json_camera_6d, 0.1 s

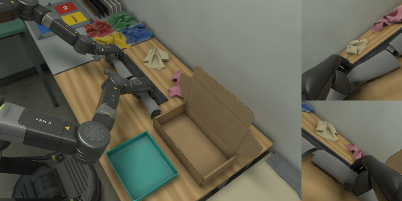R -31 -30 1084, 21 52 83, 79 -58 16, 35, tips 18 19 125, 21 70 126, 4 68 126, -12 67 121, -28 63 109. L -176 -203 1233, 22 53 82, -83 55 -13, 33, tips 16 -21 125, 21 -70 126, 4 -69 126, -13 -66 121, -28 -63 109. Base. Camera 841, 0 -65 -76
{"right": {"position": [-0.031, -0.030, 1.084], "rotation": [-0.569, -0.623, 0.537, 0.794, -0.585, 0.164], "gripper": 0.035, "thumb": [0.018, 0.019, 0.125], "index": [0.021, 0.070, 0.126], "middle": [0.004, 0.068, 0.126], "ring": [-0.012, 0.067, 0.121], "little": [-0.028, 0.063, 0.109]}, "left": {"position": [-0.176, -0.203, 1.233], "rotation": [0.519, 0.647, -0.559, -0.826, 0.549, -0.130], "gripper": 0.033, "thumb": [0.016, -0.021, 0.125], "index": [0.021, -0.070, 0.126], "middle": [0.004, -0.069, 0.126], "ring": [-0.013, -0.066, 0.121], "little": [-0.028, -0.063, 0.109]}, "base": [0.000, 0.000, 0.000]}

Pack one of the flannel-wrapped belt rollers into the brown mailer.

{"right": {"position": [-0.031, -0.037, 1.073], "rotation": [-0.562, -0.626, 0.541, 0.804, -0.568, 0.178], "gripper": 0.020, "thumb": [0.017, 0.047, 0.117], "index": [0.021, 0.052, 0.121], "middle": [0.004, 0.059, 0.122], "ring": [-0.012, 0.064, 0.121], "little": [-0.027, 0.062, 0.109]}, "left": {"position": [-0.179, -0.212, 1.224], "rotation": [0.526, 0.642, -0.557, -0.826, 0.542, -0.154], "gripper": 0.019, "thumb": [0.016, -0.045, 0.119], "index": [0.021, -0.055, 0.122], "middle": [0.005, -0.060, 0.124], "ring": [-0.012, -0.065, 0.121], "little": [-0.028, -0.063, 0.109]}, "base": [0.000, 0.000, 0.000]}
